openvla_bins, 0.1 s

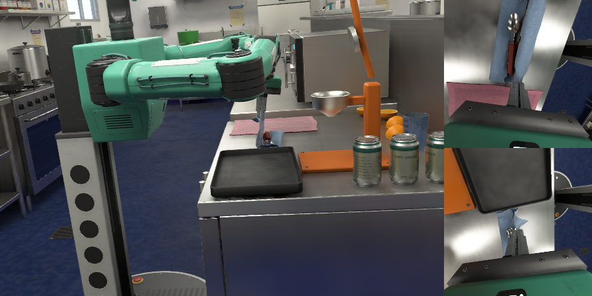R 120 -99 1432, -5 96 28, -99 -7 8, 2. L 136 -131 1599, -6 96 27, -99 -8 8, 1. Base. Camera 408, -8 -96 -26

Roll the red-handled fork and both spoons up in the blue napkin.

128 128 128 128 128 128 1 128 128 128 128 128 128 0 128 128 128
